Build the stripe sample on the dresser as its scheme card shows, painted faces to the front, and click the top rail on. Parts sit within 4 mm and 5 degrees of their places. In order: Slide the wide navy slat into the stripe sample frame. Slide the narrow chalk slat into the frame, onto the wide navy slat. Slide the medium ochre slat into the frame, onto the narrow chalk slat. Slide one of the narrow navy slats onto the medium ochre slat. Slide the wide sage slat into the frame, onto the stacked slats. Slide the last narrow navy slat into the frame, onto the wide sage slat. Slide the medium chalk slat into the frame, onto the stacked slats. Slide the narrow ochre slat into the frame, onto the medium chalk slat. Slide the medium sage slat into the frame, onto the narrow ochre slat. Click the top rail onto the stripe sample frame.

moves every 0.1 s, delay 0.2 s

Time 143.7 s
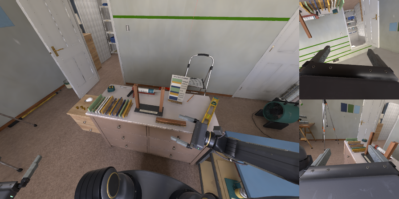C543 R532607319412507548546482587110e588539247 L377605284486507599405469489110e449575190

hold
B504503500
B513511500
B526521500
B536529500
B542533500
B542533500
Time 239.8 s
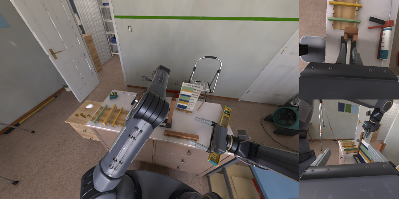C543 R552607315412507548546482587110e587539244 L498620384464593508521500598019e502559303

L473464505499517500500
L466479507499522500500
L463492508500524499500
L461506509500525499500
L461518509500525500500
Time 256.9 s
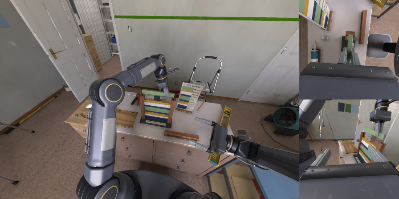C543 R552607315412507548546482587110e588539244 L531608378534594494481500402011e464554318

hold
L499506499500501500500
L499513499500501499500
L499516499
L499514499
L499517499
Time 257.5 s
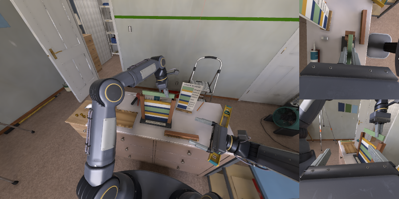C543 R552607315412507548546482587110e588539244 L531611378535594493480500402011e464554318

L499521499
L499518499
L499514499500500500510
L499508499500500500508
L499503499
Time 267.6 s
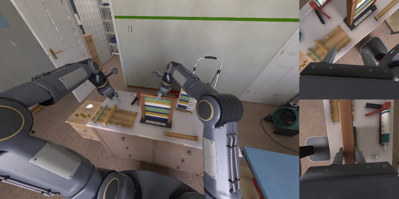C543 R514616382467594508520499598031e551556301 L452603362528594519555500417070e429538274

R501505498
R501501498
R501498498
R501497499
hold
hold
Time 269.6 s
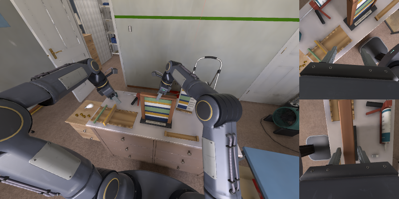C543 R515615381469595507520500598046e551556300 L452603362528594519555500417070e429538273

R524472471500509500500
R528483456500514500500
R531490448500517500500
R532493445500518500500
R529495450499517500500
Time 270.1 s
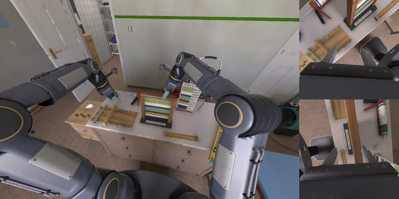C543 R525601369469594511532500595070e558545285 L452603362528594519555500417070e429538273

R524497458499514499500
R517498470499510499500
R511498479499506500500
R506499489
R502499496500501500500
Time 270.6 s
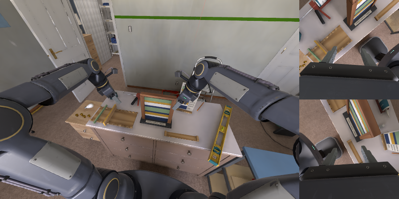C543 R539599346473594519557500582070e570535259 L452603362528594519555500417070e429538274

hold
hold
hold
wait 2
R499499499
hold
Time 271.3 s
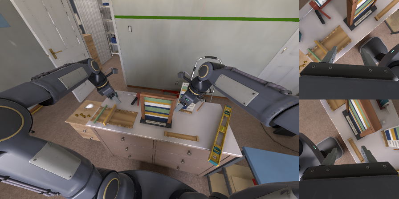C543 R540598344474594519559500580070e571535256 L452603362528594519555500417070e429538274

hold
hold
hold
hold
hold
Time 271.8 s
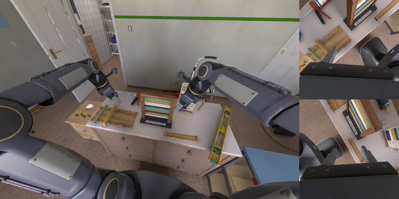C543 R540598344474594519559500580070e571535256 L452603362528594519555500417070e429538273

hold
hold
hold
hold
hold
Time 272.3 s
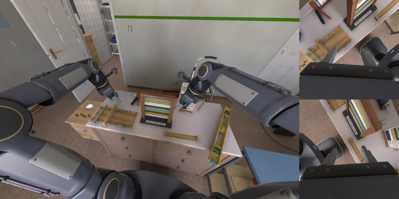C543 R540598344474594519559500580070e571535256 L452603362528594519555500417070e429538273

done
